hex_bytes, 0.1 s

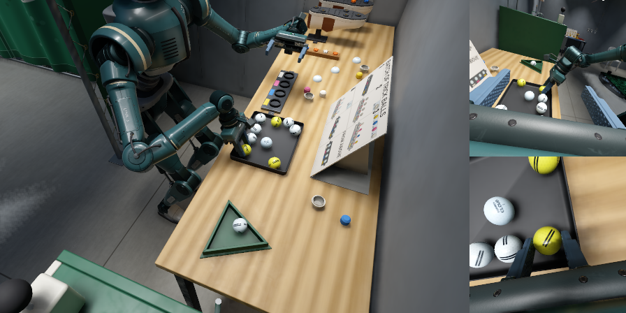R 34 759 717, 36 93 -8, -38 7 -92, 41. L 176 545 977, -38 7 -92, -93 -3 37, 110. Base. Camera 794, 0 75 67, 100 0 0

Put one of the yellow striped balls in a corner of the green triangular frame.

85181676C7F87FE80EA97800800800800800800000800800800
